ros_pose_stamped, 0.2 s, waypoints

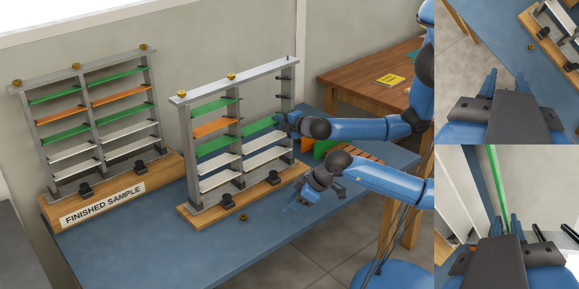R 583 -158 261, 84 -48 -25, 22 -13 97, 20. L 413 232 204, 59 3 -81, 15 -99 7, 42. Base. Camera 116 1239 1074, 39 -76 -52, -90 -42 -7
right_pose: {position: {x: 0.5825, y: -0.1579, z: 0.2613}, orientation: {x: 0.686, y: 0.395, z: 0.307, w: 0.528}}
right_gripper: {position: 0.0203}
left_pose: {position: {x: 0.4134, y: 0.2324, z: 0.2040}, orientation: {x: 0.948, y: 0.082, z: 0.309, w: 0.011}}
left_gripper: {position: 0.0420}
base: {forward: 0.0000, left: 0.0000, turn_left: 0.000}

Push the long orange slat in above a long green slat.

right_pose: {position: {x: 0.5786, y: -0.1557, z: 0.2630}, orientation: {x: 0.686, y: 0.395, z: 0.307, w: 0.528}}
left_pose: {position: {x: 0.4130, y: 0.2324, z: 0.2042}, orientation: {x: 0.947, y: 0.082, z: 0.309, w: 0.011}}
base: {forward: -0.0002, left: 0.0000, turn_left: 0.000}
